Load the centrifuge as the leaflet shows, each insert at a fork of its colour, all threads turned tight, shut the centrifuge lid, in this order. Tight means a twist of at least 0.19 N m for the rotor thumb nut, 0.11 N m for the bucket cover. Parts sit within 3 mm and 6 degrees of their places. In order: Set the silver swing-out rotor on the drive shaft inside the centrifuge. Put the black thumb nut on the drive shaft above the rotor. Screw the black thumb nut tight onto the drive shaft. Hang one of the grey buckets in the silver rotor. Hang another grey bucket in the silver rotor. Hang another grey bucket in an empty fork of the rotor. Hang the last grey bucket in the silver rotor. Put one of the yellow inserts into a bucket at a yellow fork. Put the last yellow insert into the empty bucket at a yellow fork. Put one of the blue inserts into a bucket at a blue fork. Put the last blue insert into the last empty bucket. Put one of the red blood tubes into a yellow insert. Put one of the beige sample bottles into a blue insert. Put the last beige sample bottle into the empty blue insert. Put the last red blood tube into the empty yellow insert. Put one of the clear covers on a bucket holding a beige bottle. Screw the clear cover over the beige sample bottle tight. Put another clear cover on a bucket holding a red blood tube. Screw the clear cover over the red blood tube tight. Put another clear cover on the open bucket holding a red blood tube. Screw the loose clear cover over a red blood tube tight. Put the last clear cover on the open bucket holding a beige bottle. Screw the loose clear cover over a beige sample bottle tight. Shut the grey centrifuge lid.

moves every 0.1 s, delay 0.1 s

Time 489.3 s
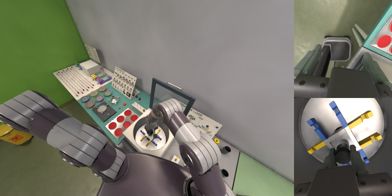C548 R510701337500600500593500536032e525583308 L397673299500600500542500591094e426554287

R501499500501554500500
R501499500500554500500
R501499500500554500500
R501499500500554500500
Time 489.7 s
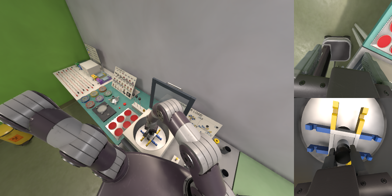C548 R510701337500600501590501456032e525583308 L397673299500600500542500591094e426554287

R501499500500554500500
R501499500500554500500
R501499500500553500500
R501499499500549500500
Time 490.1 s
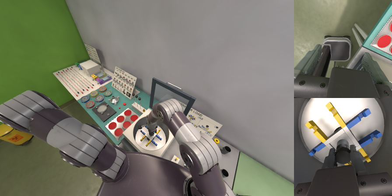C547 R510702337500600501528501404032e525583308 L397673299500600500542500591094e426554287

R501499499500543500514
R501499499500526500500
hold
hold
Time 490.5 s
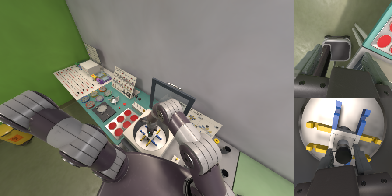C548 R510701337500600501469501405046e525583307 L397673299500600500542500591094e426554287

R501500499500496500500
R501500499500478500500
R501499499500459500500
R501499499500449500500
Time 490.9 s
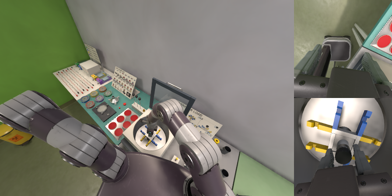C548 R510702337500600501482501402046e525583308 L397673299500600500542500591094e426554287

R501499499500447500500
R501499499500447500500
R500499499500447500500
R500499500500446500500
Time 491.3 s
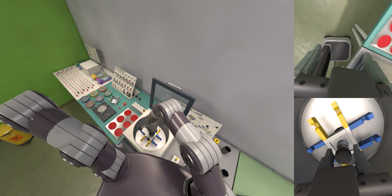C548 R510701337500600501557501418046e525583307 L397673299500600500542500591094e426554287

R501499500500446500500
R501500499500447500500
R501500499500447500500
R501499499500446500500
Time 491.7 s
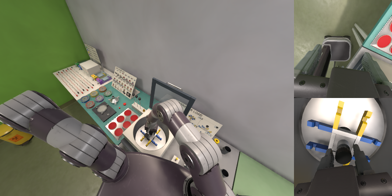C548 R510702337500600501599500485046e525583307 L397673299500600500542500591094e426554287

R501499499500446500500
R501499499500447500500
R501499499500447500500
R501499499500446500500
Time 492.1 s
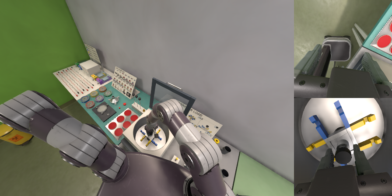C548 R510701337500600501578500562046e525583307 L397673299500600500542500591094e426554287

R501500499500446500500
R501500499500447500500
R501499499500447500500
R500499499500446500500
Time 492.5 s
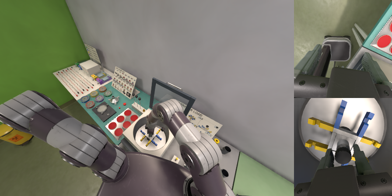C548 R510702337500600501519499598046e525583307 L397673299500600500542500591094e426554287

R500499499501446500500
R501499499501447500500
R501499499500447500500
R501500499500446500500
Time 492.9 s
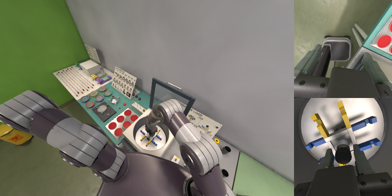C548 R510701337500600501433499574046e525583307 L397673299500600500542500591094e426554287

R501500500500447500500
R501499500500449500500
R501499499500453500460
R501499499500471500460
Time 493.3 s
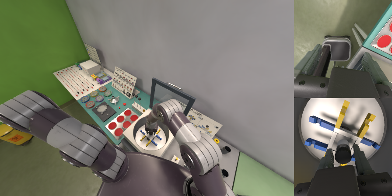C548 R510702337500600501400500504046e525583307 L397673299500600500542500591094e426554287

R500499499500490500465
R501499499
hold
hold
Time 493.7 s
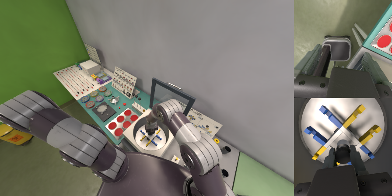C548 R510702337500600501402500478032e525583307 L397673299500600500542500591094e426554287

R501499499500523500500
R501499499500545500500
R501499499500553500500
R501499499500553500500
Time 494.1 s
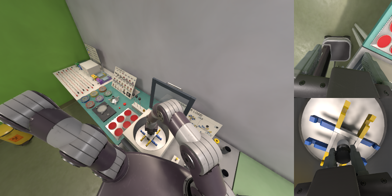C548 R510702337500600501402500521032e525583307 L397673299500600500542500591094e426554287

R501499499501554500500e498498503 Le500501500
R501499499501554500500
R500499499500554500500
R500499499500554500500
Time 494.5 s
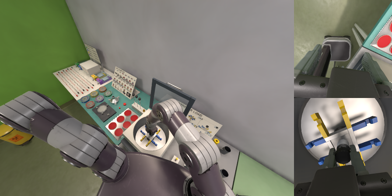C548 R510702337500600501449499586032e525584308 L397674299500600500542500591094e426554287

R500499499501554500500
R500499499500554500500
R500499499500554500500
R500499500501554500500
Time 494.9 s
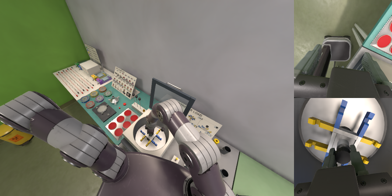C548 R510702337500600500528500596032e525584308 L397674299500600500542500591094e426554287

R500499500501554500500
R500499500501554500500
R501499500501554500500
R501499500501554500500
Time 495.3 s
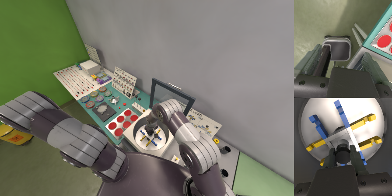C548 R510702337500600500589500545032e525584308 L397674299500600500542500591094e426554287

R501499500501554500500
R501499500501554500500
R501499500500554500500
R501499500500554500500
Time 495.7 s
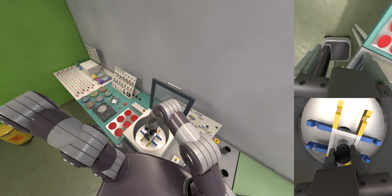C548 R510702337500600501594501465032e525584308 L397674299500600500542500591094e426554287

R501499500500554500500
R501499500500554500500
R501499500500554500500
R501499499500554500500
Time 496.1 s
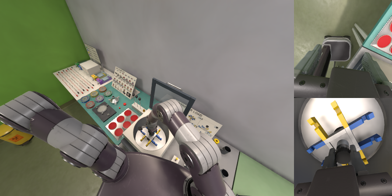C548 R510702337500600501539501408032e525584308 L397674299500600500542500591094e426554287

R501499499500551500500
R500500499500545500500
R501500499500528500500
hold
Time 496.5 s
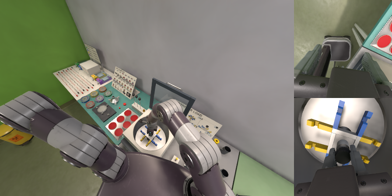C548 R510702337500600501473500404032e525584308 L397674299500600500542500591094e426554287

hold
hold
R501499499500502500514
hold
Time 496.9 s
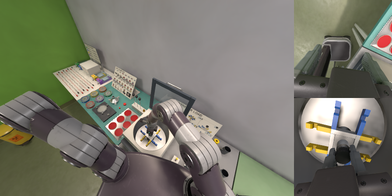C548 R510702337499600501470500405033e525584308 L397674299500600500542500591094e427554287

hold
hold
hold
hold
R501492499
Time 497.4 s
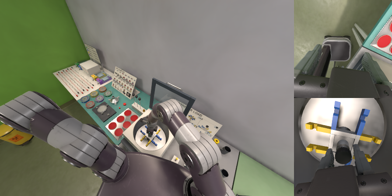C548 R510702337500600501469500405046e525584308 L397674299500600500542500591094e426554287

R501483499
R503480499500499500500
R508481497499496500500
R521483494499489500500
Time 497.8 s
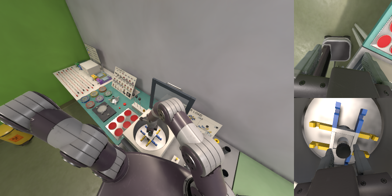C548 R510697337500600501469500405046e526579306 L397674299500600500542500591094e426554287

R534486490500482501529
R545489487500476501500
R551490485500473501500
R553492485500472502500
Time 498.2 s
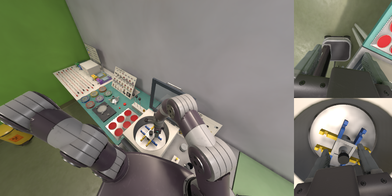C548 R524691334498600500494500400075e535571304 L397674299500600500542500591094e427554287

R553494484499472501500
R553495484499471501500
R553497484499471501500
R554501485499471501500
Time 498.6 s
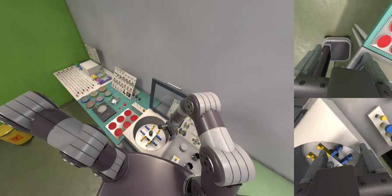C548 R546688328496600499536501407075e551566302 L397674299500600500542500591094e426554287

R555504485499471500500
R555506487499472500500
R554509488499472500500
R554512490499471500500
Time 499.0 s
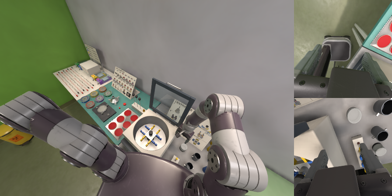C547 R569689322495600496572501430075e567567300 L397674299500600500542500591094e426554287

R554513490498472500500
R554514490498472500500
R554515490499472500500
R554515490499472499500
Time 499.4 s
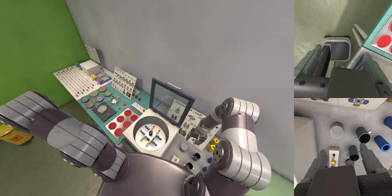C548 R593694318496600492594501467075e583573299 L396674299500600500542500591094e426554287

R554515491499472499500
R554516492499472499500
R555516492499472499500
R555516493499471498500
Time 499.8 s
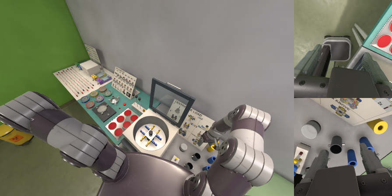C548 R613700314499599490600501503075e598582297 L396673299500600500542500591094e426554287

R555516495499471498500
R555516497499471498500
R555515498499471498500
R555515500500470498500
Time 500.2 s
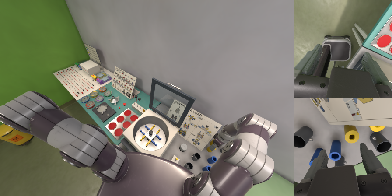C548 R639708312505599489587501550075e609592294 L396673299500600500542500591094e425554287

R554516501500471498500
R551516502500473497500
R546516502500475497500
R533516502500482498500
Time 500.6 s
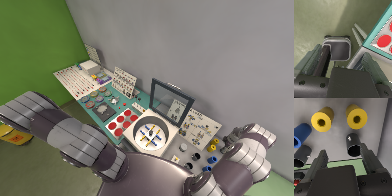C547 R662715312511599491558501581075e618607291 L396673299500600500542500591094e425554287

R519514501500490498500
R508507500
R502502500
hold
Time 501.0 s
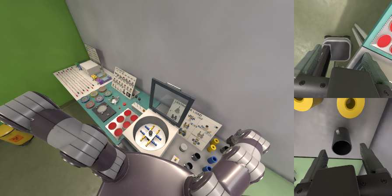C548 R672720313514599493543501590075e621618289 L396673299500600500542500591094e425554287

R499499500500499500500
hold
hold
hold
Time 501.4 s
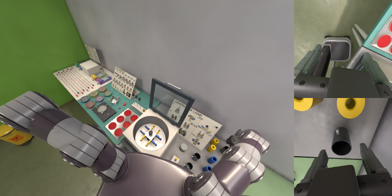C548 R672721313514599493542500591075e621618289 L396673299500600500542500591094e425554287

hold
hold
R499499499
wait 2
R498506499 Le506503497
R498512498501500499500
R498513498
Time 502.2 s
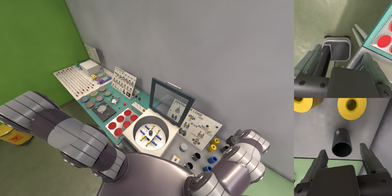C547 R672721313514599493542500591075e621617289 L396672299500600500542500591094e426553287

R500509499
R499506499
hold
hold
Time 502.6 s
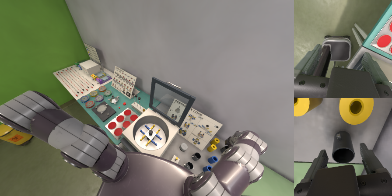C548 R671725313515599494542499591075e621620289 L396671299500600500542500591094e427553286

R500499500500500500468
hold
hold
hold
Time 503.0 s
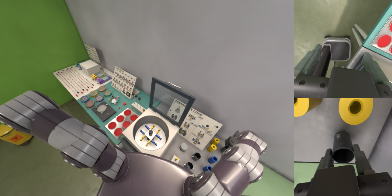C547 R671725313515599494542500591047e621621289 L396671299500600500542500591094e427553286

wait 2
R500491499
R498481499
R492470498500499500500
R483462498500497500500
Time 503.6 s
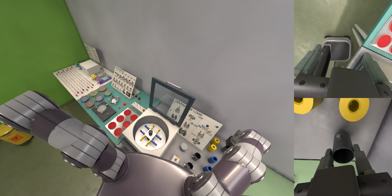C548 R671719313515599494542499591047e620616289 L396671299500600500542500591094e427553286

R472459497500494501500
R463461497499493501500
R457465497499492501500
R453470499500492501500
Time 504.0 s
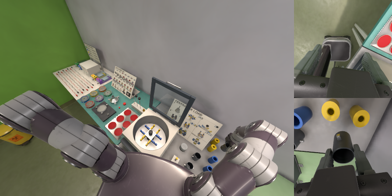C547 R658703312516599495533499594047e616595289 L396671299500600500542500591094e427553286

R451475501500492501500
R450478502499492501500
R449481503499492501500
R448483505499492501500
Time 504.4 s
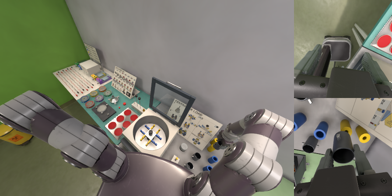C547 R640694312516599497523499597047e604578290 L396671299500600500542500591094e427553286

R448485506500492501500
R448485506500493501500
R448485507500493501500
R448485507500492501500
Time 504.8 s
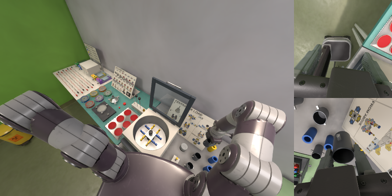C548 R615686316517599499510500599047e589568291 L396671299500600500542500591094e427553286

R448486507500492501500
R449486507499492501500
R449486507499492502500
R449486508500492502500
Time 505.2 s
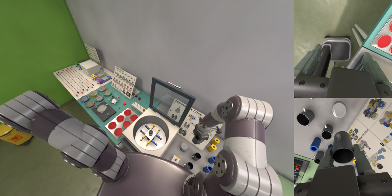C547 R592680319517599500498500600047e574561291 L397672299500600500542500591094e427553286

R449487509500493501500
R449487510500493501500
R448489511500492501500
R449491513500492501500
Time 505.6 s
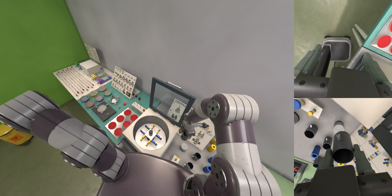C547 R570674324516599502487500599047e560556290 L397672299500600500542500591094e427553286

R450494516500492501500
R451497520500492501500
R452501524500491501500
R453504527500490501500
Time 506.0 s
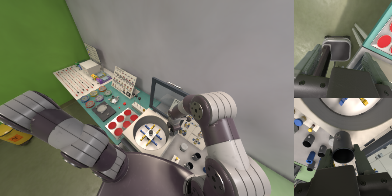C547 R548672332516599504475500597047e548557292 L397672300500600500542500591094e428553286

R455508529500489501500
R456511529501488501500
R456513527501488501500
R454515523501488501500
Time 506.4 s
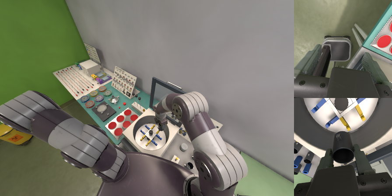C548 R528676344515599506459501591047e537564299 L397672299500600500542500591094e428553286

R452516517501487501500
R451516511501487501500
R453516504500488501500
R458517500500489501500
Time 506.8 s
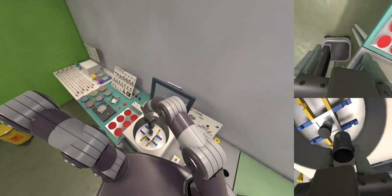C548 R507683350514599509443501582047e525575303 L397672299500600500542500591094e428553286

R470516499501492501500
R483513498501495501500
R493507498
hold
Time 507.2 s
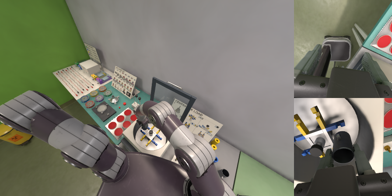C548 R496689350512599510435500576047e517583304 L397672299500600500542500591094e428553286

R500499499
hold
R501500499
R502504499500500501500
R502509499
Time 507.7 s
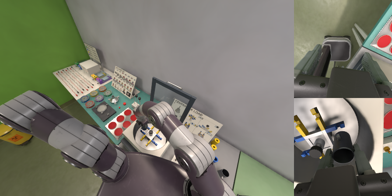C548 R496690350512599511435500576047e516584304 L397672299500600500542500591094e428553286

R502515499
R501519499
R501519499
R501518499
